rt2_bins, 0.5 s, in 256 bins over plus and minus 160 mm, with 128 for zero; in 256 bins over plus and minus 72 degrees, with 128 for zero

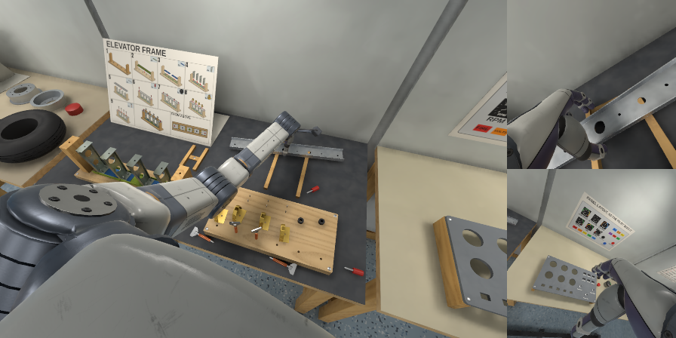R 392 -470 556, 0 0 -100, 100 0 0, 96, tips 15 -12 123, 21 106 124, 4 106 125, -13 107 122, -28 104 102. L 715 288 40, 1 0 -100, -90 -43 -1, 68, tips 15 -5 125, 23 -88 125, 6 -88 125, -10 -40 66, -21 -39 60. Base. Camera 112 42 700, 51 34 -79, 56 -83 0

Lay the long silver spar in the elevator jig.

0 128 128 128 128 128 128 0 128 128 128 128 128 128 128 128 128 128 128 128 128 128 128 128 128 121 128 128 128 78 128 126 128 128 130 128 128 130 128 128 128 128 128 128 128 128 128 128
